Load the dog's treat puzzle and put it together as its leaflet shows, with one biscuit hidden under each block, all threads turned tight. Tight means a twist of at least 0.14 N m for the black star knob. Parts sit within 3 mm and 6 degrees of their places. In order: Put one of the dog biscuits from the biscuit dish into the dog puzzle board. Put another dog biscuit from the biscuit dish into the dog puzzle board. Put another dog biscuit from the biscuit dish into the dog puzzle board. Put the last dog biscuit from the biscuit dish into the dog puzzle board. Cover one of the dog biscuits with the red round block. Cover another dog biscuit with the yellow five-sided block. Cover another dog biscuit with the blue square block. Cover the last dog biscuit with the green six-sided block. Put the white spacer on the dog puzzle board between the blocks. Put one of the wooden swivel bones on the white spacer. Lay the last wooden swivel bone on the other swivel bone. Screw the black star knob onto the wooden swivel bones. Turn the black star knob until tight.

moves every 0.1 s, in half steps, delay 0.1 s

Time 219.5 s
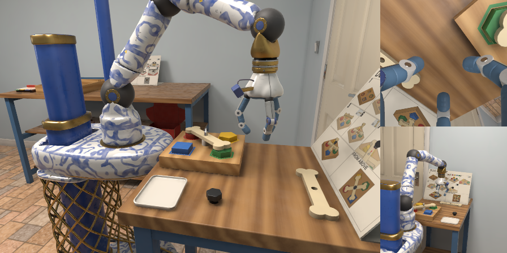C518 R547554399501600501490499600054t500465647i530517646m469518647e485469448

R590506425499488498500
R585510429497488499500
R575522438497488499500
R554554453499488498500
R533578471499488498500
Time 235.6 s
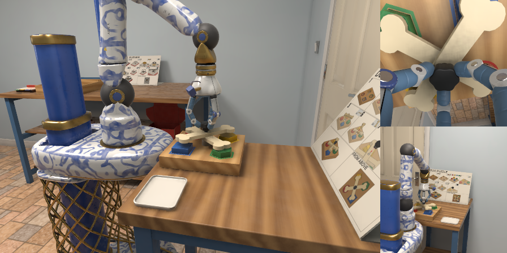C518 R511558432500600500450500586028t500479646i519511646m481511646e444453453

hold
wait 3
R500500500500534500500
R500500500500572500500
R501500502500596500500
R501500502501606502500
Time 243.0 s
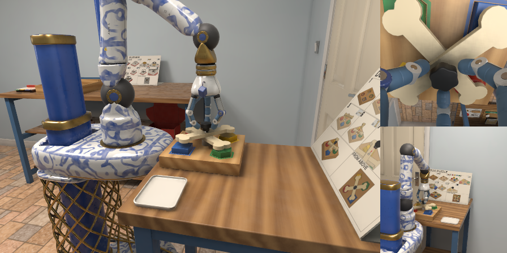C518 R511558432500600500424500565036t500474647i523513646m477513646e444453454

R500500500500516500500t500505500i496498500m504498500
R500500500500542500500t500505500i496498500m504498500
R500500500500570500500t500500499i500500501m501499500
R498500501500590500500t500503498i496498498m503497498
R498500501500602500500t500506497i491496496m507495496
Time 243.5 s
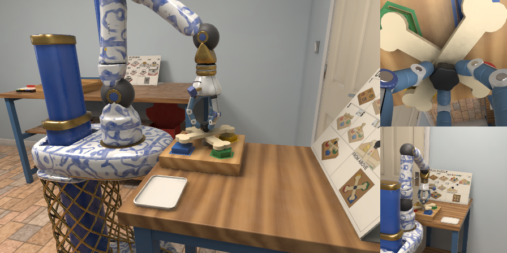C518 R511558432500600500463500593031t500477646i521512647m480512647e444453454

R500498500500608500500t500510496i488494494m510494495
R500498500500608500500
R500498500500608500500t500509497m509494496
R500498500500610500500i490495496
R500498500500610500500
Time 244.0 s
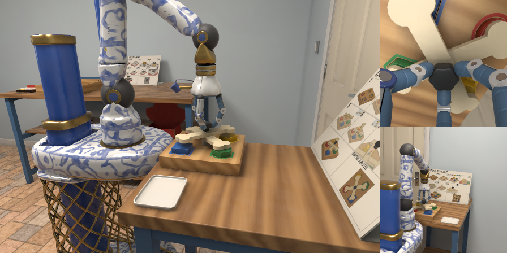C518 R511558432500600500551500586028t500478646i520511646m481512646e444453454

R500498500500610500500
R500498500500608500500
R500498500500608500500
R500498500500608500500
R500498500500610500500
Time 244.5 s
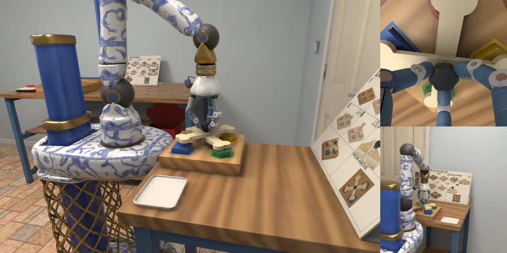C518 R511558432500600500600500501028t500478646i520511646m481512646e444453454

R500498500499610498500m508493496
R500498500499608498500
R500498500500608500500
R502498499500608500500
R500498500500610500500
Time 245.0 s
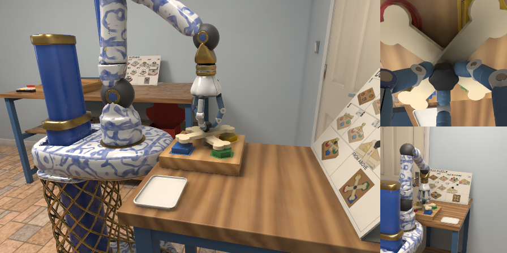C518 R511558432499600500553500415028t500478646i519511646m481511646e444453454

R500498500499610498500
R500500500499610498500
R500498500500608500500
R500498500500608500500i491494496m509493496
R500500500500608500500
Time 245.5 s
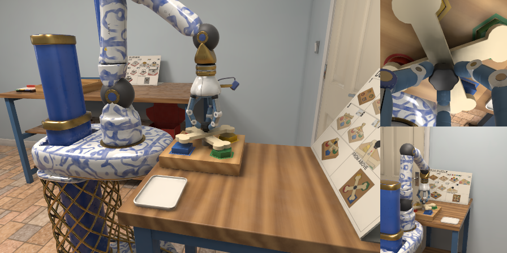C518 R511558432500600500455500411028t500478646i519512646m481511646e444453454

R500498500500608500500
R500498500498608501500
R500500500498598501500
R500500500500582500500
R500498500500548500500
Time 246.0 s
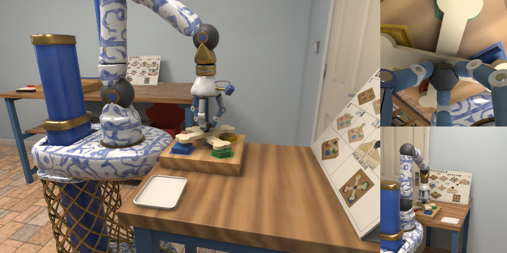C518 R511558432500600500401500486028t500478646i520511646m481511646e444453454

hold
R500498500500502500500
hold
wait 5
R500496500500496500500t500504498i495496498m504496498
R500496500500494500500t500499500i499500500m501500500
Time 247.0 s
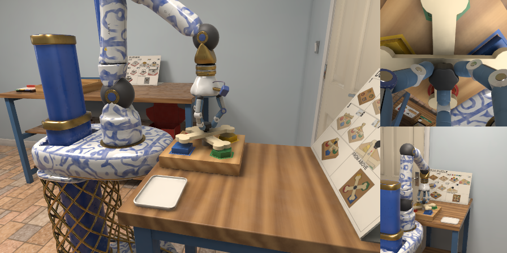C518 R511558432500600500400500499028t500478646i520511646m481511646e444453454

R500498500500490500500i501500500m499501500
R500498500500484500500t500499500i502501500m499501500
R500498500500460500500t500498500m498501500
R500500500500432500500t500497500i502501500m498501500
R500500500500410500500t500496500i503502500m497502500
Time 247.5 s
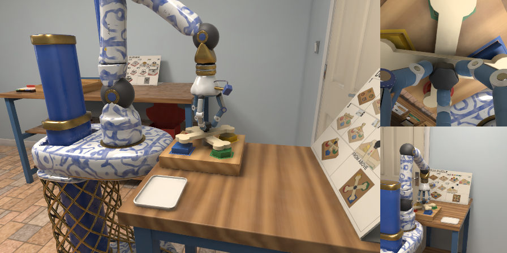C518 R511558432500600500402500482033t500476647i521512647m479512647e444453454

R500500500500398500500
R500500500500392500500
R500500500500392500500t500499500
R500500500500390500500
R499500498500392500500m499500500
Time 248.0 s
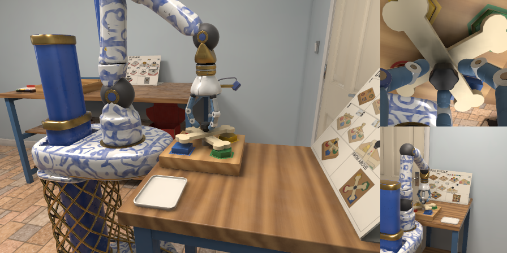C518 R511558432500600500466500406040t500472647i524514647m476514647e444453454

R499500498501392502500
R500498500501390502500
R500498500500392500500
R500500500500392500500
R500500500500390500500
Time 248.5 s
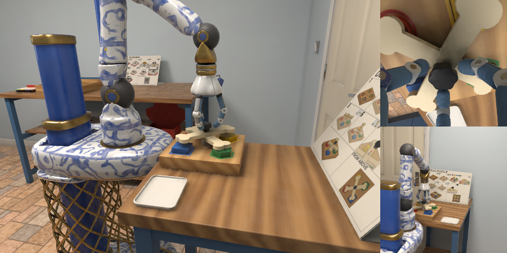C518 R511558432500600500562500422041t500472647i524514647m475514647e444453454

R500500500500390500500
R500500500501390502500
R500500500501392502500
R500500500500390500500
R500500500500392500500
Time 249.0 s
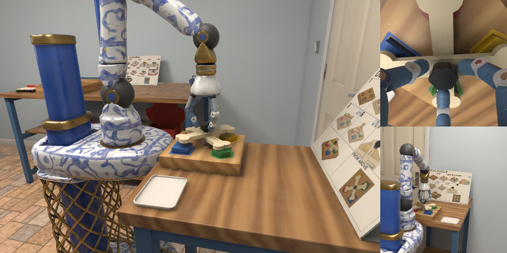C518 R511558432500600500600500503041t500472647i524514647m475514647e444453454

R500500500500392500500
R500500500500392500500
R500498500500392500500
R500498500500392500500
R500500500501390502500
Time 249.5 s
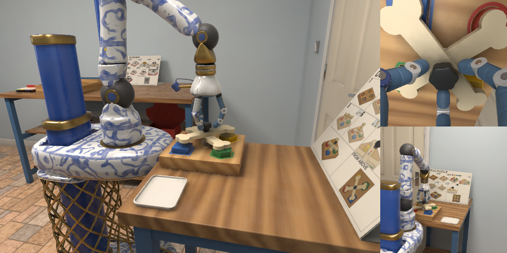C518 R511558432501600500550500587041t500472647i524514647m475514647e443453454

R500500500500392500500
R500500500500392500500
R500500500500392500500
R500500500500402500500
R500500500500418500500
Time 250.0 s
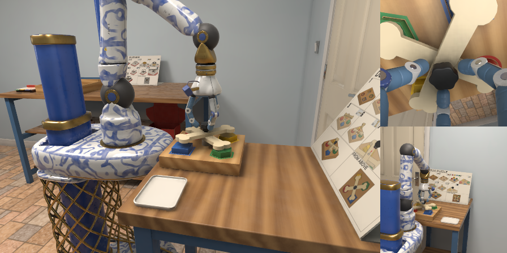C518 R511558432500600500452500588041t500472647i524514647m475514647e444453454

R500498500500452500500
R500498500500484500500
hold
R500500500500500500500
Rt500503500i497498500m503499500
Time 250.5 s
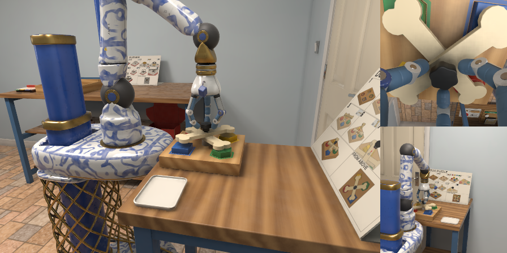C518 R511558432500600500422500563041t500472647i524514647m475514647e444453454

R500500500500504500500t500505500i495497500m505498500
R499500498500508500500t500505500
R499500498500510500500t500505500i495497500m505497500
R500500500500516500500t500505500i495497500m505497500
R500500500500540500500t500501500i499499500m501499500
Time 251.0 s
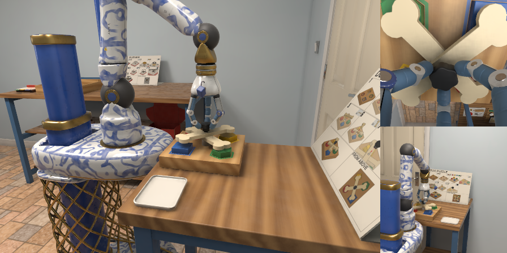C518 R511558432500600500426500567031t500477647i520512647m480512647e444453454

R500500500500568500500t500504498i494497497m505497497
R500500500500592500500t500507497i490495495m509494495
R500500500500604500500t500509496i487494494m511492494
R500500500500608500500
R500500500500610500500
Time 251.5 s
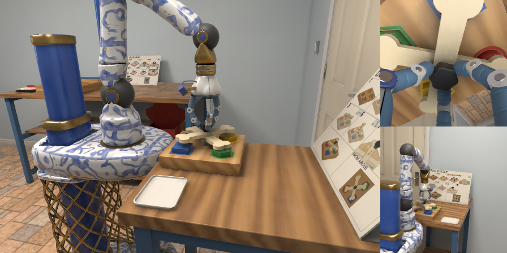C518 R511558432500600500492500600028t500478647i519511647m481511646e444453454

R500500500498608501500
R500500500498610501500
R500498500500610500500
R500498500500610500500
R500500500500610500500
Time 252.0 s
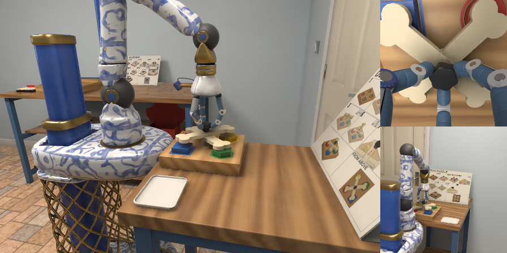C518 R511558432500600500587500550028t500478646i519511647m481511646e444453454

R500500500499608498500
R500500500499608498500
R500500500500610500500
R502500499500610500500
R500498500500608500500
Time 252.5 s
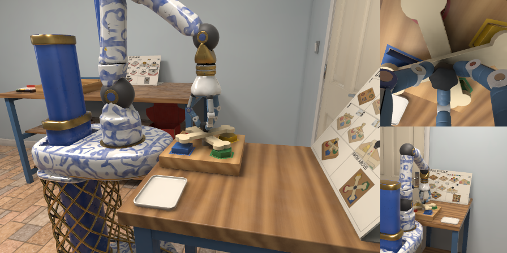C518 R511558432500600500588500452028t500478646i519511647m481511646e444453454

R500498500500608500500
R500500500500608500500
R500500500499610498500
R500500500499610498500
R500500500500608500500
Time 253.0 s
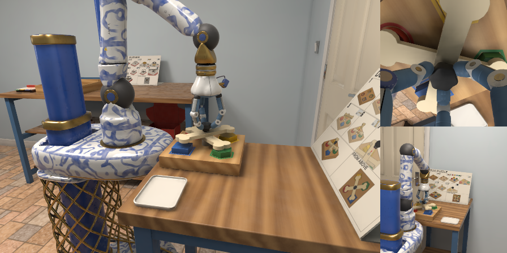C518 R511558432500600500515500401028t500478646i519511647m481511646e444453454

R500500500500608500500
R500500500500610500500
R500500500500608500500
R500500500500610500500
R500498500500608500500
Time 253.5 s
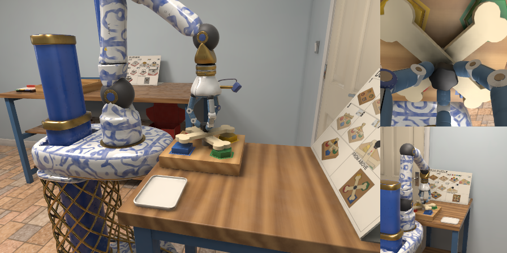C518 R511558432500600500423500436028t500478646i519511647m481511646e444453454

R500498500500598500500
R500500500500580500500
R500500500500548500500
hold
hold
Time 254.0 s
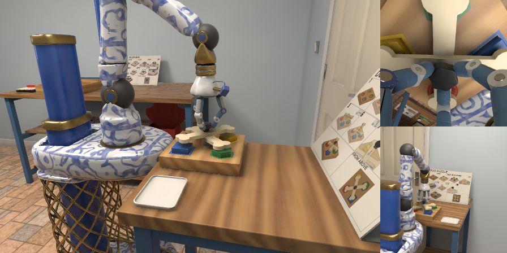C518 R511558432500600501400500500028t500478646i519511647m481511646e444453454

R500498500500500500500
hold
Rt500507497i491496496m508495497
R500500500500496500500t500502499i497499499m503498499
R500500500500492500500t500499500i501500500m499500500
R500500500500490500500t500499500i501500500m499501500
R500500500500486500500t500498500i502501500m499501500
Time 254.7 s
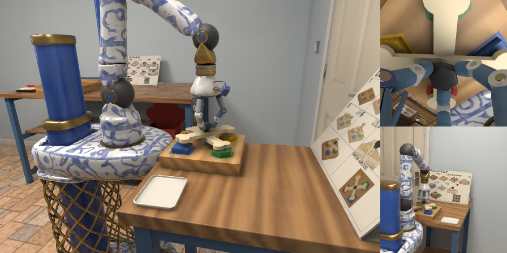C518 R511558432500600500400500496031t500477647i520512647m479511647e444453454

R500500500500460500500t500498500i502501500m498501500
R500500500500432500500t500495500i505502500m496502500
R500500500500410500500t500496500i504502500m497502500
R500498500500396500500
R500498500500392500500i501501500
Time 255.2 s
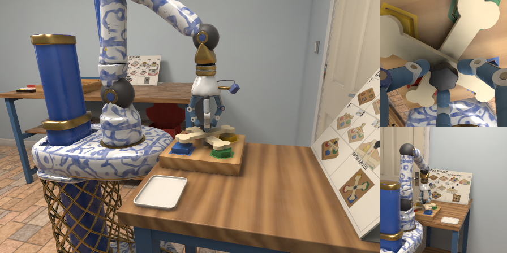C518 R511558432500600500424500434040t500472647i525514647m476514647e444453454

R500500500500392500500
R500500500500390500500
R500500500500390500500
R500500500500390500500
R499500498500392500500
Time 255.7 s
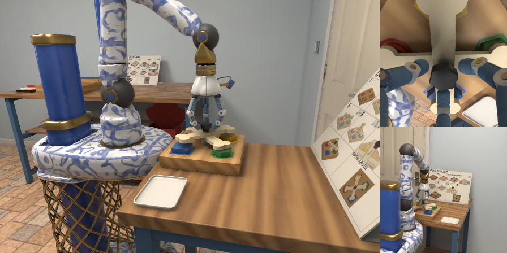C518 R511558432500600500516500401041t500472647i525514647m476514647e444453454

R499500498500390500500
R500500500501392502500
R500500500501390502500
R500500500500390500500
R500500500500390500500
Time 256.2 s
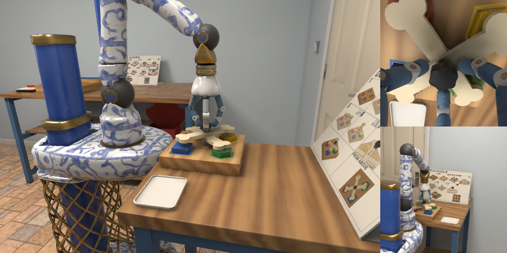C518 R511558432500600500589500454041t500472647i525514647m476514647e444453454

R500498500500392500500
R500500500500392500500
R500500500500392500500
R500500500501392502500
R500500500501392502500
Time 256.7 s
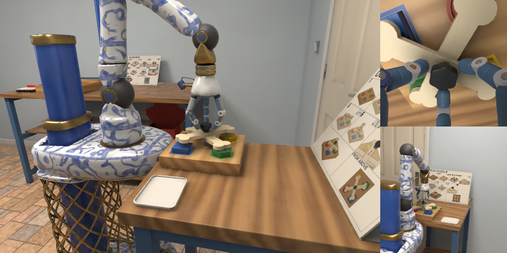C518 R511558432500600500586500552041t500472647i525514647m476514647e444453454

R500500500500392500500
R500498500500390500500
R500498500500390500500
R500500500500392500500
R500500500500392500500
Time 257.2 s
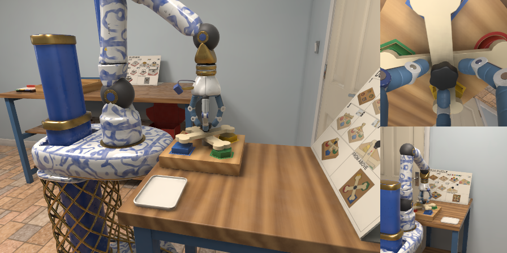C518 R511558432500600500500500600041t500472647i525514647m476514647e444453454

R500500500500392500500
R500500500500402500500
R500500500500420500500
R500500500500452500500
R500500500500484500500
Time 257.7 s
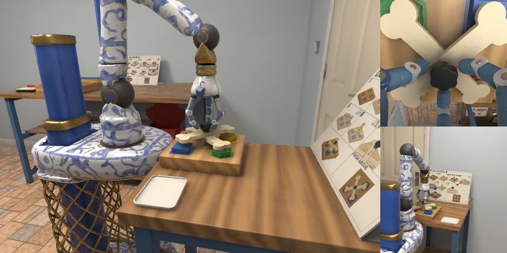C518 R511558432500600500424500565041t500472647i525514647m476514647e444453454

hold
hold
hold
R500498500500504500500t500503500i497498500m503498500
R500498500500506500500t500505500i495497500m505497500
R499500498500510500500t500505500
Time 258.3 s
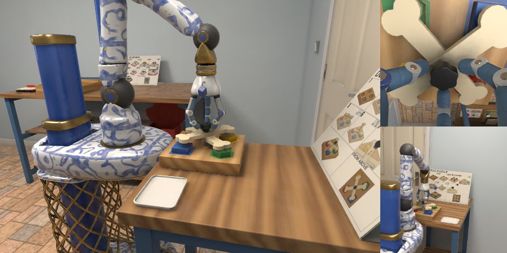C518 R511558432500600500423500564038t500473647i524514647m477513647e444453454

R499500498500516500500t500505500i495497500m505497500
R500500500500540500500t500505500i495497500m505497500
R500500500500568500500t500501500i498499499m502499499
R500500500500592500500t500504498i494497497m506496497
R500500500500604500500t500507497i489495495m509493495
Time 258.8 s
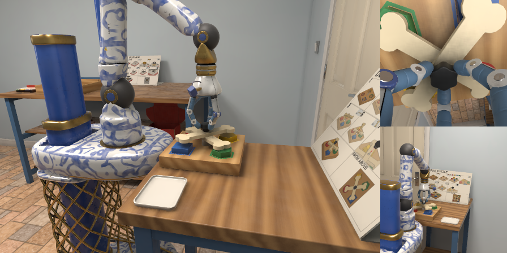C518 R511558432500600500454500589030t500477647i520511647m480512648e444453454

R500500500500608500500t500509496i487494494m511492494
R500500500500608500500
R500500500500610500500
R500500500500608500500i488495495
R500500500500610500500
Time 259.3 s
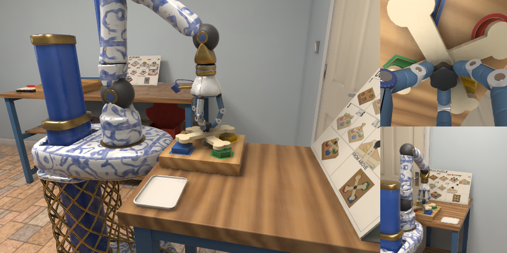C518 R511558432500600500559500580028t500478646i519510647m481511647e444453454

R500500500500610500500
R500500500500608500500
R500500500500610500500
R500500500500608500500
R500500500500608500500
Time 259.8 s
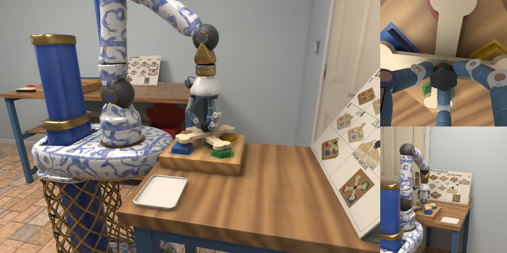C518 R511558432500600500600500491028t500478646i519510647m481511647e444453454

R500500500500608500500
R500498500500610500500
R500498500500610500500
R500500500500610500500
R500500500500610500500i488496495m510491495
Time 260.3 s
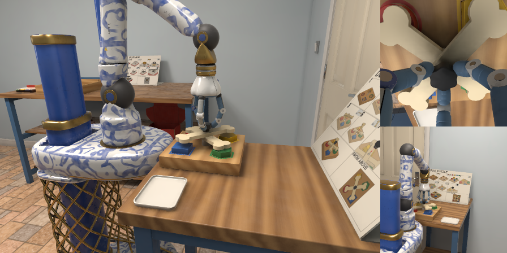C518 R511558432500600500553500415028t500478646i519510647m481511647e444453454

R500500500498608501500
R500500500498610501500
R500498500500608500500
R499498498499608498500
R500500500499608498500
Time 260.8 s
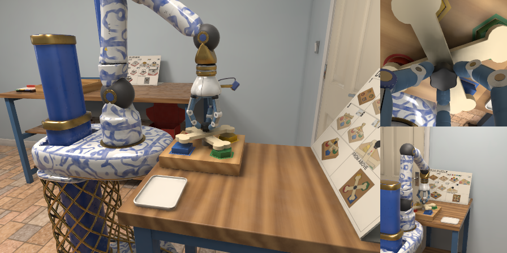C518 R511558432500600500455500410028t500478646i519511647m480511647e444453454

R498500501500610500500
R500500500500608500500
R500500500500598500500
R500498500500582500500
R500500500500548500500i489495495m511493495
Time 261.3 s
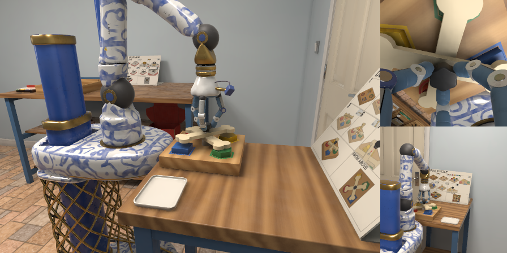C518 R511558432500600500401500486028t500478646i519511646m480511647e444453454

R500500500500518500500
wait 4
Rt500505498i492497497m508495496
hold
hold
R500500500500496500500t500503499i496498498m504497498
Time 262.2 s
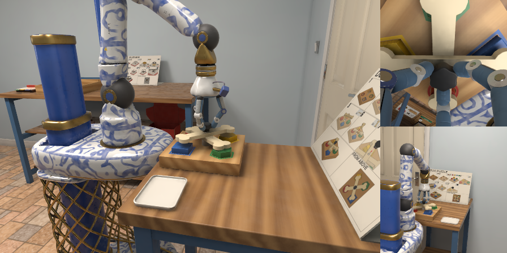C518 R511558432500600500400500500028t500478646i519511647m480511647e444453454

R500500500500492500500t500501500i499500500m501500500
R501500502500490500500t500499500i501500500m499500500
R501500502500484500500t500498500i502501500m499501500
R500500500500460500500t500498500m498501500
R500500500500432500500t500497500i502501500m498502500
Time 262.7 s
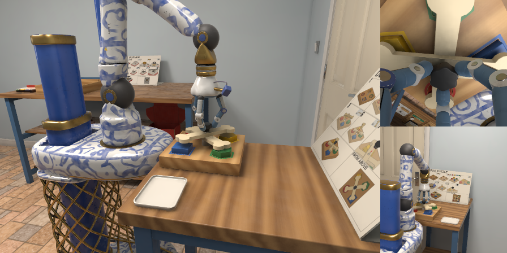C518 R511558432500600500401500488032t500476647i521513647m479511647e444453454

R500500500500410500500t500496500i504502500m497502500
R500500500500396500500
R499500498500392500500m498501500
R499500498500392500500
R500500500500390500500
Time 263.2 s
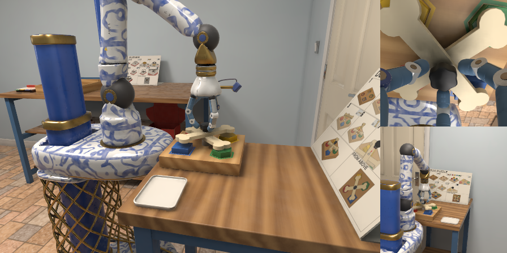C518 R511559432500600500448500415040t500472647i524514647m475514647e444453454

R500500500500392500500
R500500500500392500500
R500500500501390502500
R500500500501392502500
R500500500500392500500
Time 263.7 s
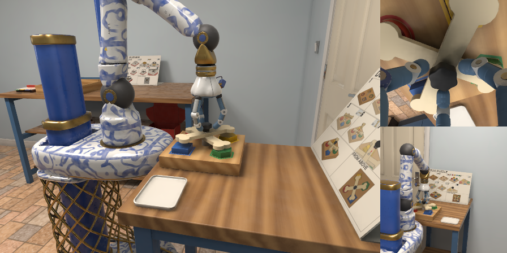C518 R511559432500600500546500411041t500472647i525515647m475514647e444453454

R500498500500392500500
R500498500500392500500
R500500500501390502500
R500500500501390502500
R500500500500392500500
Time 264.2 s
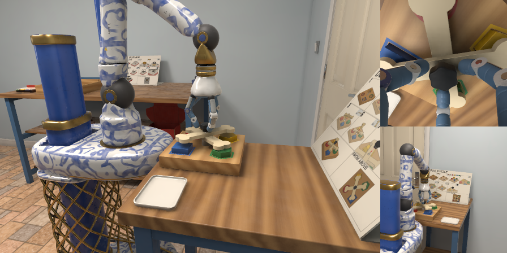C518 R511558432500600500600500503041t500472647i525515647m475514647e444453454

R500500500500392500500
R500500500500392500500
R500500500500390500500
R500500500500392500500
R500500500501392502500
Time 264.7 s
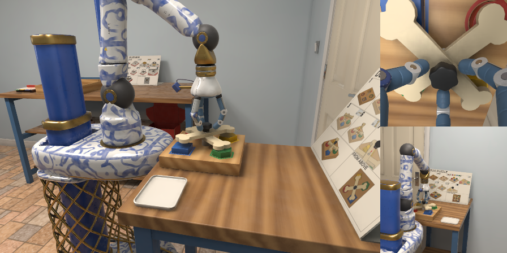C518 R511559432501600500558500581041t500472647i525515647m475514647e444453454

R500500500501390502500
R500500500500390500500
R500498500500392500500
R500498500500394500500
R500500500500402500500
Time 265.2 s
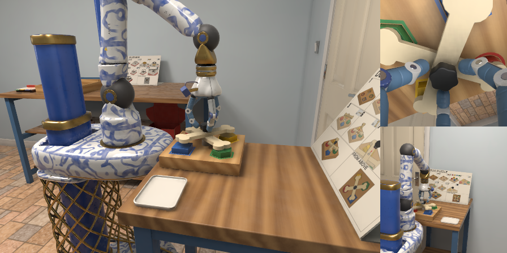C518 R511558432500600500461500592041t500472647i525515647m475514647e444453454

R500500500500418500500
R500500500500452500500
hold
hold
hold
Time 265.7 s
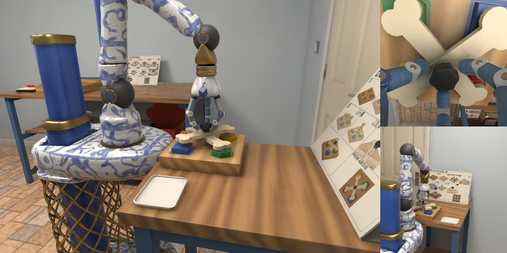C518 R511559432500600500422500563041t500472647i525515647m475514647e444453454

R500500500500504500500t500505500i495497500m505498500
R500500500500508500500
R500500500500510500500t500505500i495497500m505497500
R500500500500516500500t500505500i495497500m505497500
R500500500500540500500t500505500i499499500m503498500
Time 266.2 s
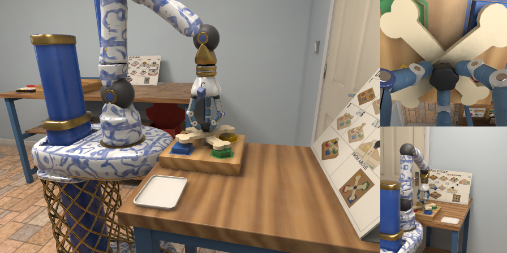C518 R511559432500600500428500569031t500477647i520512647m479512647e444453454

R500500500500568500500t500503499i495497498m505497498
R500500500500590500500t500507497i489495495m510494495
R498500501499604498500t500511494i483492491m515490491
R500500500499608498500t500512494i483492491
R500498500500608500500i484492492
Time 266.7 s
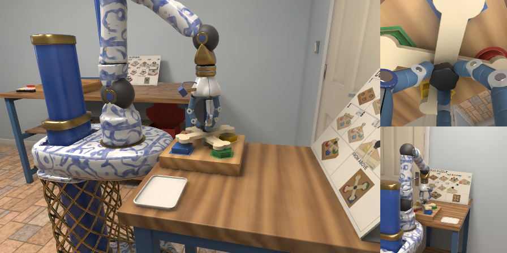C518 R511559432501600500502500600028t500478646i519511646m481511646e444453454

R500498500500610500500
R500498500500608500500
R500498500500608500500
R500498500500610500500
R500498500500610500500
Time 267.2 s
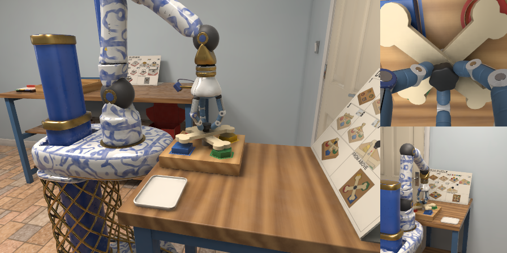C518 R511559432500600500581500559028t500478646i519511646m481511646e444453454

R500498500500608500500
R500498500500608500500
R500498500499608498500
R500498500499608498500
R500498500500608500500
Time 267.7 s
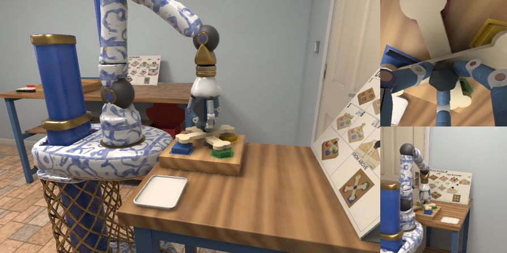C518 R511559432500600500592500462028t500478646i519511646m481511646e444453454

R500498500500610500500
R500498500500610500500
R500498500499610498500
R502498499499610498500i483495493m513490493
R500498500500608500500i482498493m511487493
